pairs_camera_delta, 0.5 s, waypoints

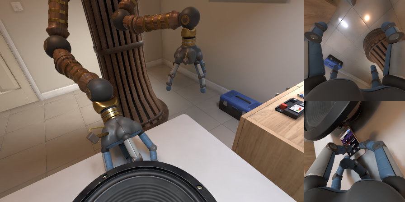R -33 212 474, 46 87 -19, -28 35 89, 0, tips 0 -25 179, 35 -2 181, 0 -26 114, -35 -2 181. L 175 -101 829, 8 82 57, -86 34 -37, 195, tips 0 110 179, 110 0 179, 0 -110 179, -110 0 179. Camera 460, -8 -82 -56

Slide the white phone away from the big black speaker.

R: position x=+2 y=-5 z=+10 rotation rx=+0.2 ry=+0.0 rz=+0.1 thumb thumb_x=+0 thumb_y=-1 thumb_z=+0 index index_x=-6 index_y=+4 index_z=-2 middle middle_x=+0 middle_y=+0 middle_z=+0 ring ring_x=+5 ring_y=+4 ring_z=-1 | L: position x=+0 y=+0 z=+0 rotation rx=-0.1 ry=+0.0 rz=+0.0
